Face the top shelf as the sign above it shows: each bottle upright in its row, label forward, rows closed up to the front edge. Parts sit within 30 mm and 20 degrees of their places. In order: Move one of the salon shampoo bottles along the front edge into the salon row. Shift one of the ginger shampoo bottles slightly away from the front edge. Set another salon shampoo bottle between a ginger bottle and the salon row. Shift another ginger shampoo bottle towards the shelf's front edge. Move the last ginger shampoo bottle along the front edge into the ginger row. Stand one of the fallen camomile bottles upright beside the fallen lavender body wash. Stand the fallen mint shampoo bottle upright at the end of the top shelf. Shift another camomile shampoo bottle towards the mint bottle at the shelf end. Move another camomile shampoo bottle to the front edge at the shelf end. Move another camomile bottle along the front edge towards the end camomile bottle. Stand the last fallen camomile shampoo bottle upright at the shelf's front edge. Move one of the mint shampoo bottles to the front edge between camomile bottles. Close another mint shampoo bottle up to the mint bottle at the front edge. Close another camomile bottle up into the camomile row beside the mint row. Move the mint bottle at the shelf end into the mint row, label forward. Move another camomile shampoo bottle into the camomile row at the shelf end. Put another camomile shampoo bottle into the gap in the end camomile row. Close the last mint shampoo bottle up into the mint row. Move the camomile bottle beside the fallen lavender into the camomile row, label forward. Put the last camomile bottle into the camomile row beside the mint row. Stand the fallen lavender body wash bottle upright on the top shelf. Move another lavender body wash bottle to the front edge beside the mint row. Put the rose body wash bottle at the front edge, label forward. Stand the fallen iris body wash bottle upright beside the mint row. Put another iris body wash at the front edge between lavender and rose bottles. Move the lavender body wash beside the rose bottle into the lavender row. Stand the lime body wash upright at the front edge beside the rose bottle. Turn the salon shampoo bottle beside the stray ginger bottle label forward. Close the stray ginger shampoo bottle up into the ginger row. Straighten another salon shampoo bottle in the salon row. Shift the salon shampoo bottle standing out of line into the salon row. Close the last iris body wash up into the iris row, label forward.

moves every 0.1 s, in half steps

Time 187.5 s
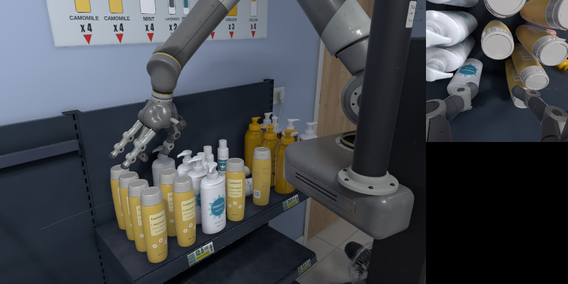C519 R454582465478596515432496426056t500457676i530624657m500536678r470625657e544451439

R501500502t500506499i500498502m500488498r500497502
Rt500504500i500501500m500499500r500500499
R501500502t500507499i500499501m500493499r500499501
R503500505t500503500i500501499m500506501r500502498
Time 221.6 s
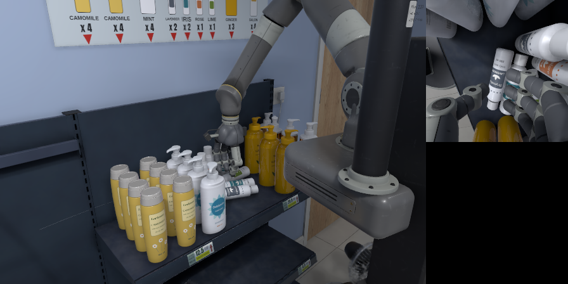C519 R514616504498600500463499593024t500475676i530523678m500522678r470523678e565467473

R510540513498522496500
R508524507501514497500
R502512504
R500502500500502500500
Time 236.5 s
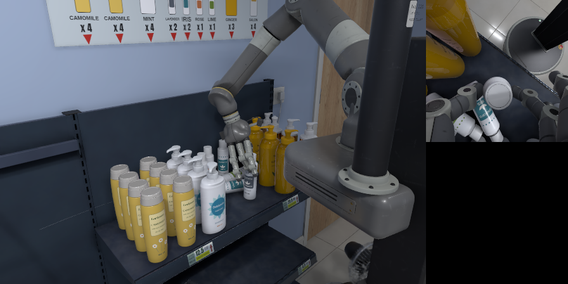C519 R534612507536593488473498404042t500466675i530595676m500532678r470595677e570477483

Rt500496500m500503500
Rt500495500m500503500
Rt500493500i500514492m500506500r500515492
Rt500495500i500517491r500517491
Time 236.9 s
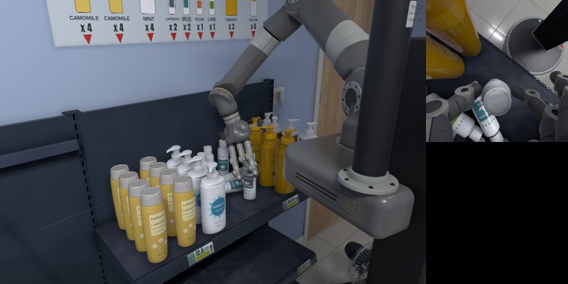C519 R534612507536593488473498404051t500461675i530598675m500536678r470598675e570478483

Ri500519488r500517490
Ri500516489r500515489
Ri500512491r500513490
Ri500508494r500510492
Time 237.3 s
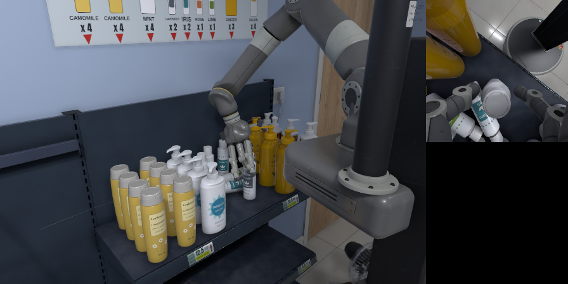C519 R534612507536593488473498404057t500458675i530621660m500539678r470619662e570477483

Ri500503497
Rr500502498
hold
Ri500501499
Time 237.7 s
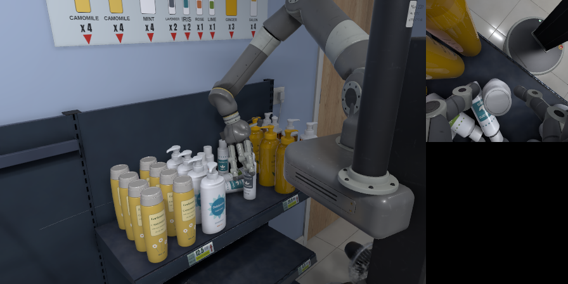C519 R534612507536593488473498404057t500458675i530624657m500539678r470624657e570477483

hold
hold
hold
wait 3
R500498500
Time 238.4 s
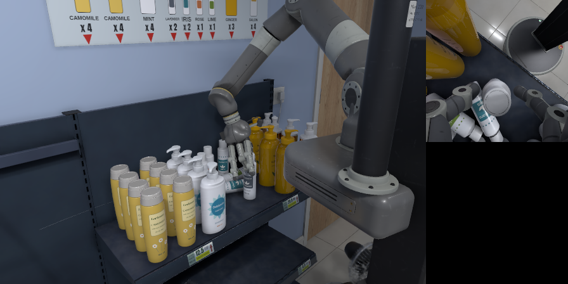C519 R534612507536593488473498404057t500458675i530624657m500539678r470624657e570477483

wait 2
R502500499
hold
R500498500
R496488502
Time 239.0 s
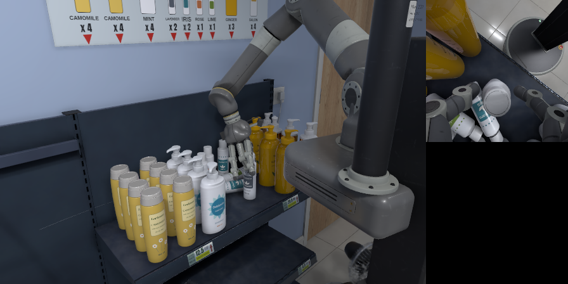C519 R534612507536593488473498404057t500458675i530624657m500539678r470624657e570477483

R492478502
R488472503
R486470504
R489470505
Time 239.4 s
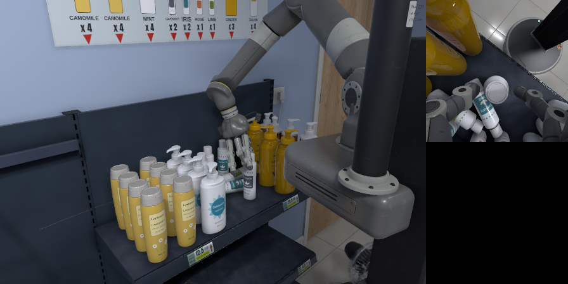C519 R531606507536593488473498404057t500458675i530624657m500539678r470624657e570474481

R493474503
R496486502
R498496501
hold
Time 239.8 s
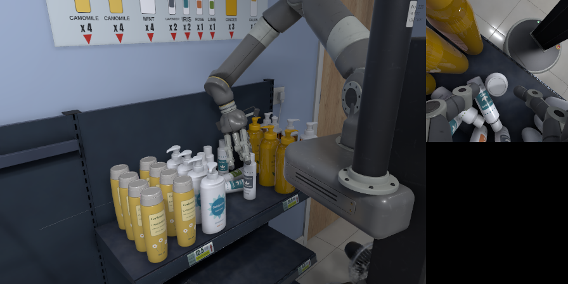C519 R530603508536593488473498404057t500458675i530624657m500539678r470624657e570473480

hold
Rt500500501m500501501
Rt500492503i500496504m500508503r500496504
Rt500476505i500485511m500524504r500485511
Rt500460503i500475517m500534502r500475517
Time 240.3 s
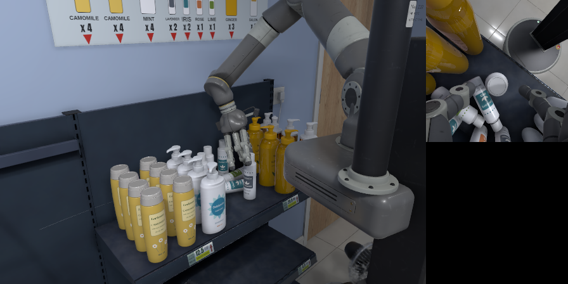C519 R530603508536593488473498404087t500445680i530615665m500555682r470615665e570473480

Rt500458498i500472516m500541497r500475515
Ri500480510r500480510
Ri500489505m500516497
Rt500493497
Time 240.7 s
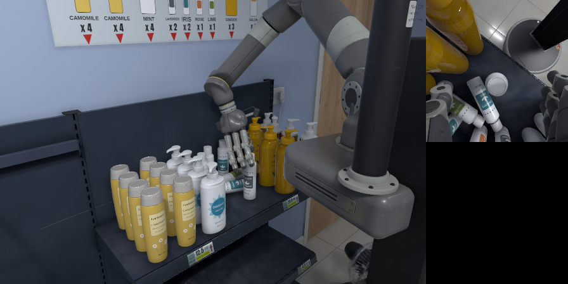C519 R530603508536593488473498404152t500410677i530591677m500590678r470592677e570473480

hold
R497498499501502502500
R482492499501508506500
R468484502502514510500t500504500i500495500m500496500r500495500
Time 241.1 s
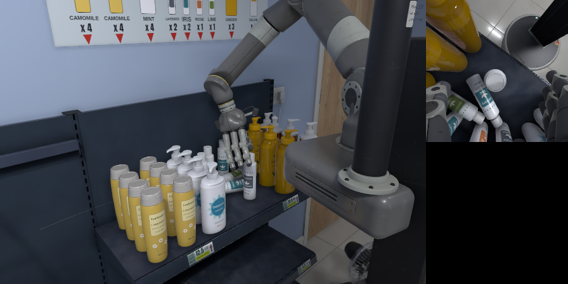C519 R528602508533594487469498405152t500408676i530590678m500590678r470590678e570473479

R470484503502514508500t500512500i500488500m500488499r500487500
R478490501501510506500t500512500i500488500m500489499r500488500
R487494500500506504500t500510500i500489500m500490500r500488500
R491494500500504504500t500507500i500489500m500489500r500488500
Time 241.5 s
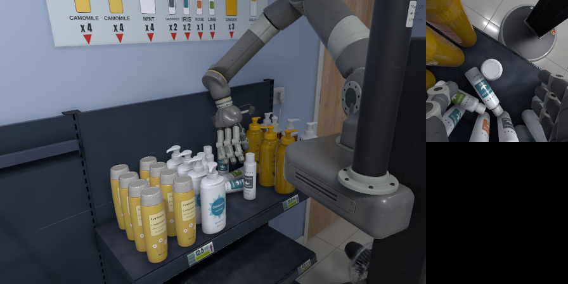C519 R523600508528595486463497407132t500421676i530575678m500576678r470575678e571472479

R491496500502502504500t500506500i500489500m500488500r500488500
R491496500502502504500t500506500i500489500m500489500r500488500
R489496501501504502500t500507499i500489500m500489500r500488500
R492494502501504502500t500508499i500489500m500488500r500488500
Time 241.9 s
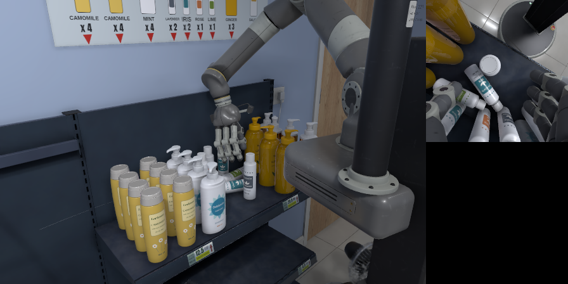C519 R521599508525596486461497408110t500429676i530561678m500562678r470559678e571472479

R491496500500504504500t500509499i500489500m500488500r500488500
R491496500500506504500t500509500i500488500m500488500r500488500
R491496500t500510500i500488500m500488500r500488500
R489494501501504502500t500511500i500488500m500488500r500488500
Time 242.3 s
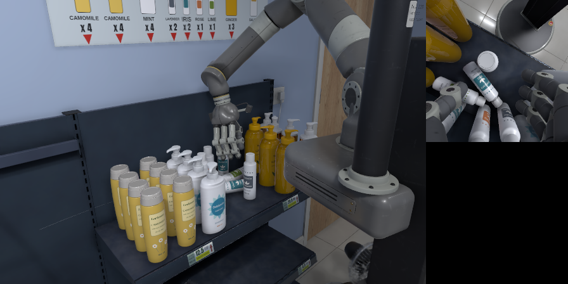C519 R519598508523596485458496409084t500439676i530547678m500547678r470545678e571471479

R489494501502504504500t500511500i500488500m500488500r500489500
R491494500502504504500t500511500i500490500m500495500r500495500
R491496500500504504500t500511500i500495500m500495500r500495500
R489496501500504504500t500512500i500497500m500496500
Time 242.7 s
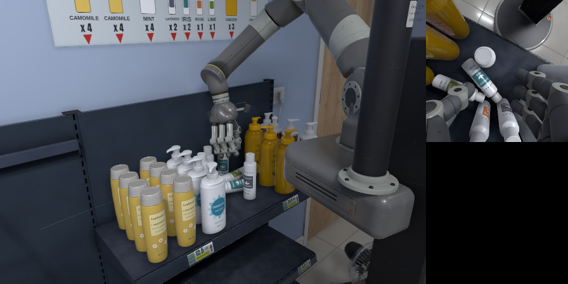C519 R516597508519597485455496411063t500452676i530537678m500538678r470536678e572471478

R489496501502504504500t500512500r500498500
R491494500501504502500t500501500i500497500r500498500
R491494500501506502500t500504499i500496499m500496499r500497499
R489496501502506504500t500501500i500499500m500499500r500499500
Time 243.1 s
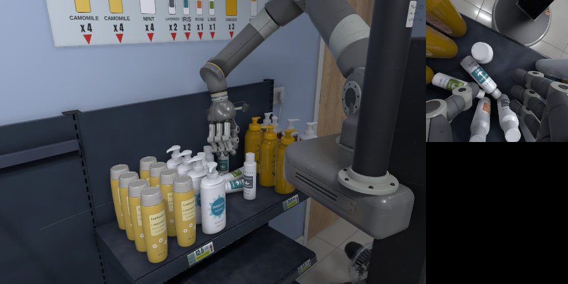C519 R514595508517598486452496413053t500458676i530534678m500534678r470534678e572470478

R491496500502504504500t500506499i500498499m500498499r500498499
R491496500502504504500t500503500i500502500m500501500r500501500
R489494501502504504500i500500499m500499500r500500501
R489494501499504503500t500502500i500502500m500501500r500502500
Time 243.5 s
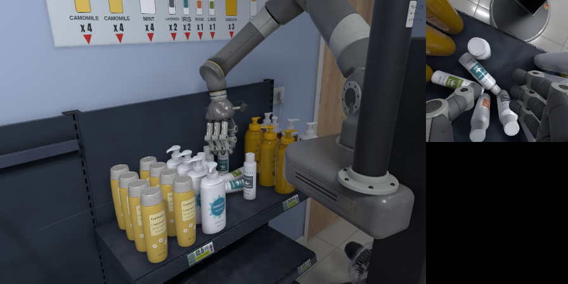C519 R512594508514598486449495414049t500462676i530534677m500534678r470534678e572470478

R491496500499504503500r500501500
R491496500502504504500i500501501
R491496500502504504500
R491494500501504502500
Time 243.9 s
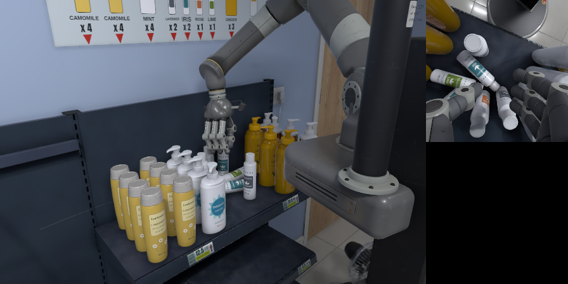C519 R510594508511598486446494416049t500463676i530535678m500535678r470535678e572469478

R489494501501504502500
R489496501502504504500
R489496501502504504500
R491496500502504504500
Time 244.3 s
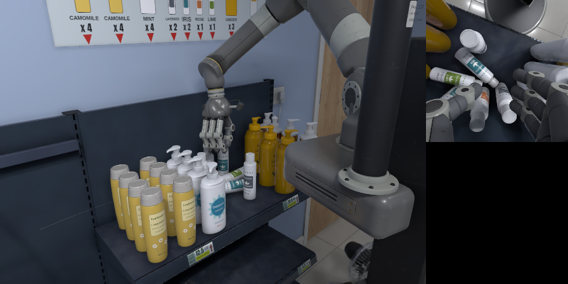C519 R507592508509599487444494417049t500463676i530535678m500535678r470535678e572469477

R489496501502506504500e505502502
R489496501
R491496500501504502500
R491496500502504504500
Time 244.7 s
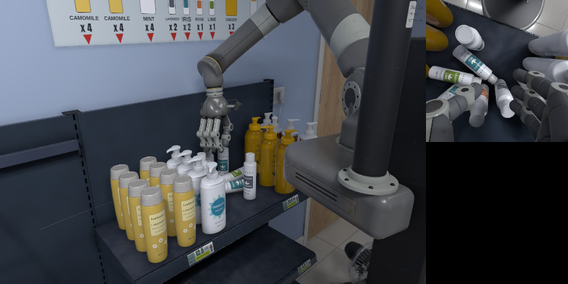C519 R505592508507599488441494420049t500463676i530535678m500535678r470535678e573469477

R489496501502504504500
R489496501502504504500
R489498501501504502500
R491498500501504502500
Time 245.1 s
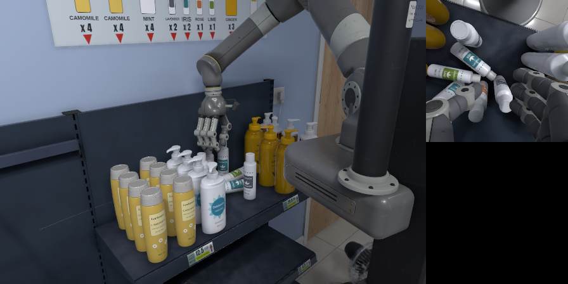C519 R502591509504599489439494421049t500463676i530535678m500535678r470535678e573469477

R491498500501504502500
R491498500502504504500
R489498501502506504500
R486498502503508503500
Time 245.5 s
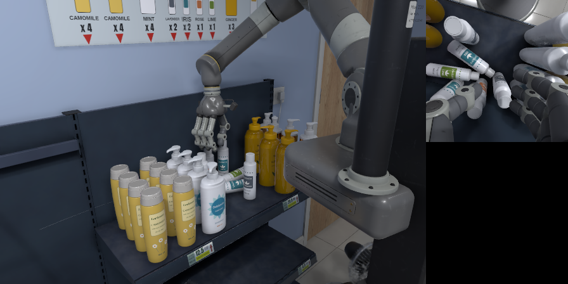C519 R500591509502599490435493424049t500463676i530535678m500535678r470535678e572469477

R471502504506514504500
R457508507508520507500
R459512506508520507500
R469510505507514506500
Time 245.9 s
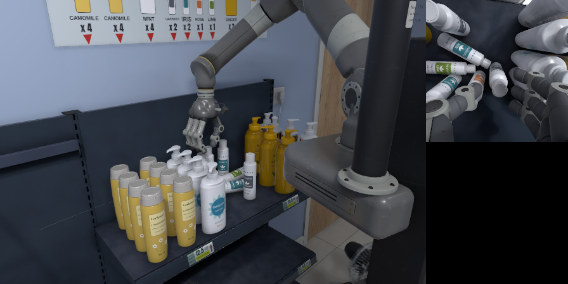C519 R492593510497600495426494433049t500463676i530535678m500535678r470535678e569469476

R484506503503508503500
hold
hold
hold
R499522498500502500500
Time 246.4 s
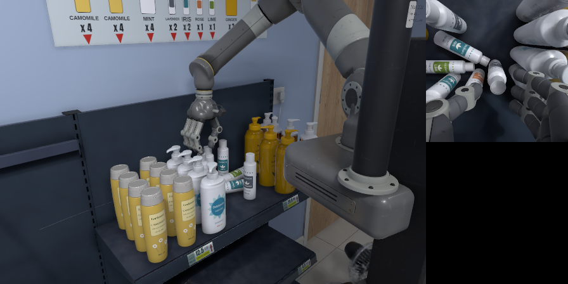C519 R490593510496600496425494434049t500463676i530535678m500535678r470535678e567470476

R499546498t500504500i500495499m500497500r500496500
R497548499500502500500i500495499m500496500
R497536499t500504500i500495500m500496500r500496500
R499518498t500504500i500496500m500496500r500496500
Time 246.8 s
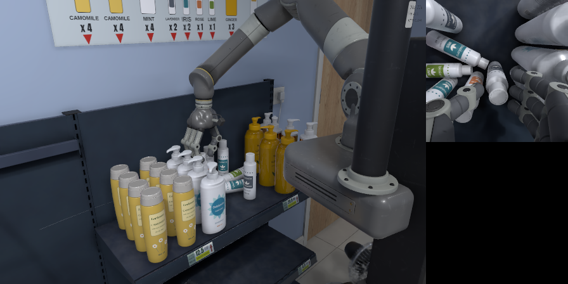C519 R490602510496600496424494436042t500466676i530531678m500531678r470531678e565474479

R503506501t500504500i500496500m500496500r500496500
R503500503t500504500i500496500m500496500r500496500
Rt500504500i500496500m500496500r500496500
R503498501t500504500i500496500m500496500r500496500
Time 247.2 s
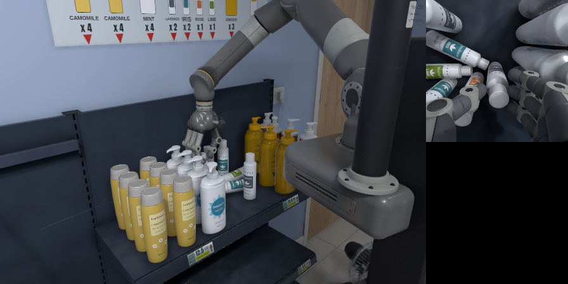C519 R490603510496600496424494436033t500470675i530526678m500527678r470526678e565475479

Rt500504500i500496500m500496500r500496500
R501500502t500504500i500496500m500496500r500496500
Rt500504500i500496500m500496500r500496500
Rt500504500i500496500m500501500r500496500
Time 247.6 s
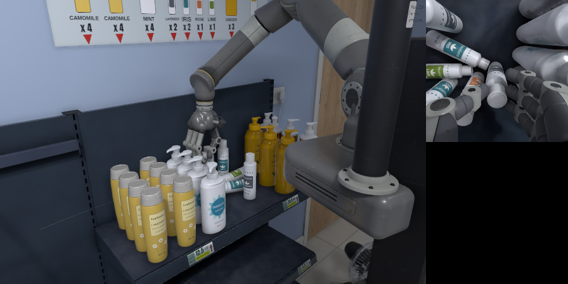C519 R490603511496600496424494436026t500474676i530521678m500524678r470522678e565474479

Rt500499500i500496500m500501500r500496500
Ri500496500r500496500
Ri500496500r500496500
Ri500496500r500496500
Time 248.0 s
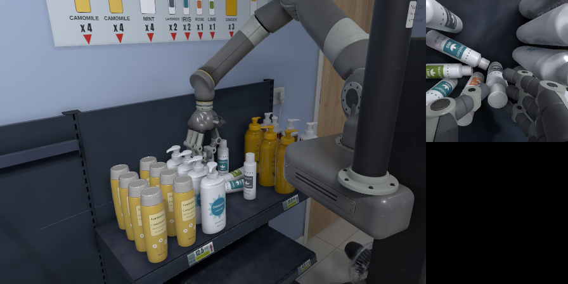C519 R490603511496600496424494436028t500474676i530517678m500525678r470517678e565475479

Ri500496500r500496500
Rt500505499i500499500m500497500r500498500
Rt500514496i500495498m500492498r500495498
R500494500r500494498
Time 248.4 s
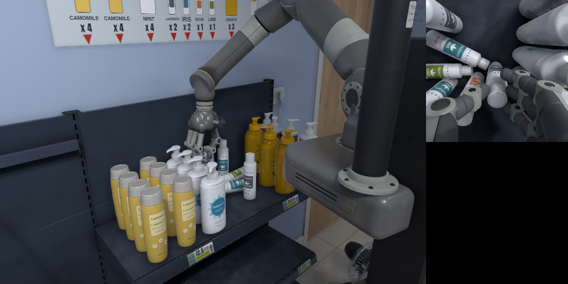C519 R490603511496600496424494436025t500476675i530513677m500524678r470515678e565475479

R500486500t500514495i500495498m500491497r500493497
R500474500t500515494i500495498m500489496r500491496
R502472499t500517493i500495498m500487496r500489496
R502480499t500519492i500495498m500485495r500488495
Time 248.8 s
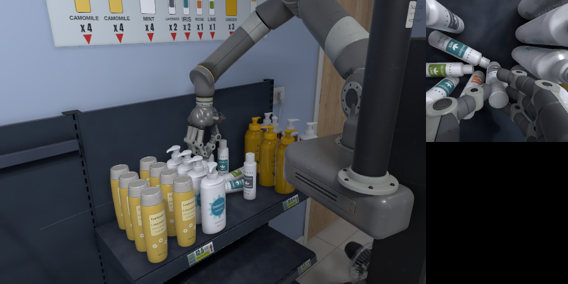C519 R491599511496600496424494436022t500479675i530507675m500525678r470514678e566472478

R500492500t500522490i500495498m500483494r500487494
Rt500523489i500496498m500482494r500486494
Rt500524489i500495498m500480493r500484493
Ri500497499
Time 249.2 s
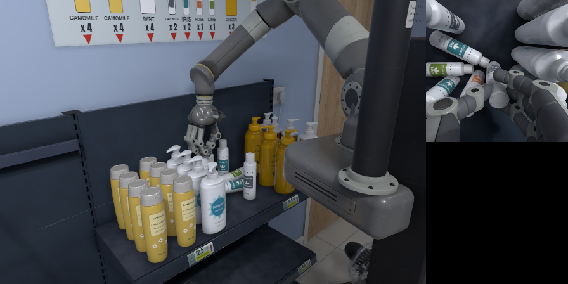C519 R491598511496600496424494436022t500480674i530502672m500525678r470514677e566472478

R499496498
R498488490500498500500
R498476481500494500500
R503468472500494500500
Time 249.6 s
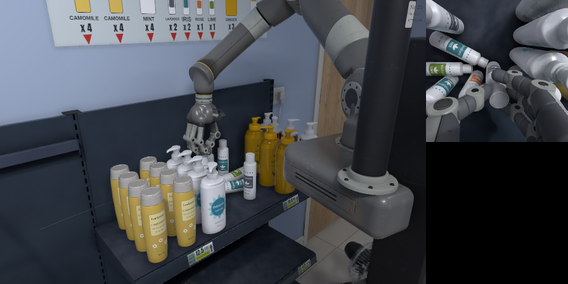C519 R490596509496600496425494434021t500480674i530500672m500525678r470514677e566470476

R510466465500494500500
R525472460500494500500e528468478
R545482455500494500500
R564502438498496501500
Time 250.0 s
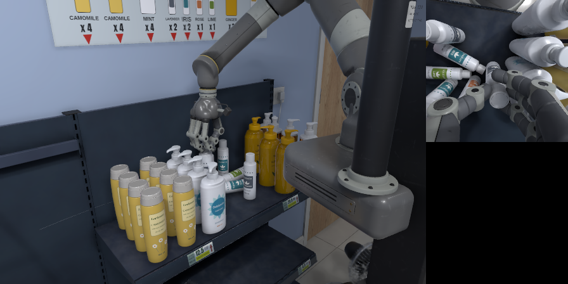C519 R496590500496600496428494431021t500480674i530500672m500525678r470514677e572463471

R575518419496496502500
R579530409496496502500
R576534412496496502500
R564534424
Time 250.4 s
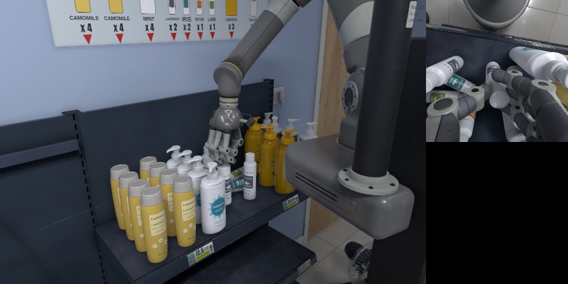C519 R510595483494600495430492429021t500480674i530500672m500525678r470514677e580455464

R551532439
R530526464
R513524485t500517493m500484495r500487495
R503514497500498500500t500506498m500494499r500496499
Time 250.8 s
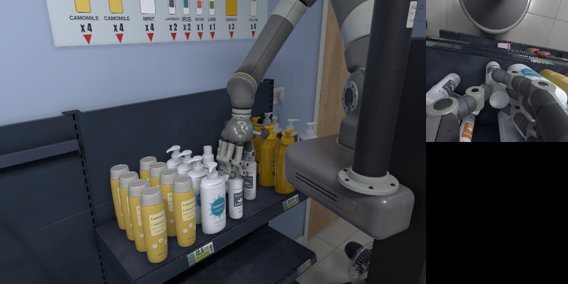C519 R520603472494600494431491429022t500480674i530500672m500525678r470514677e580454462

R499504498t500499500i500501500m500501500r500501500
Rt500498500i500502500m500502500r500502500
R497500499t500497500i500504501m500503500r500503500
R497500499t500496500i500505501m500504500r500504500
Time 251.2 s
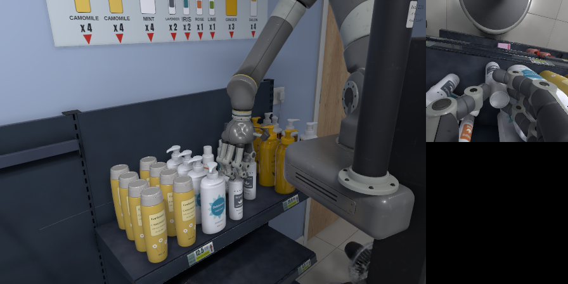C519 R519603472494600494431492428027t500477675i530502672m500528679r470517678e579454463

Rt500486501i500525504m500511499r500515500
R499500498t500486501i500526504m500508499r500516500
Ri500522504m500503500r500512500
Rt500496500i500512502m500498500r500505500
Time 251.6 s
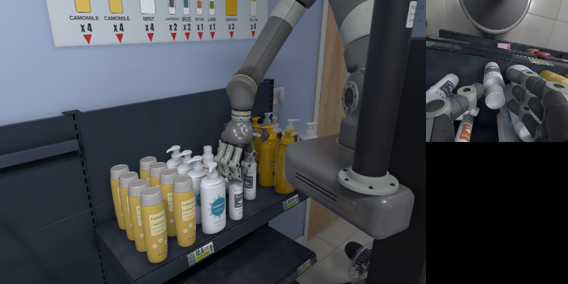C519 R519603472494600494431491428048t500465675i530526677m500536678r470532678e579454463

Rt500500501m500497500r500501500
hold
Rt500501500i500502500
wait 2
R499484503
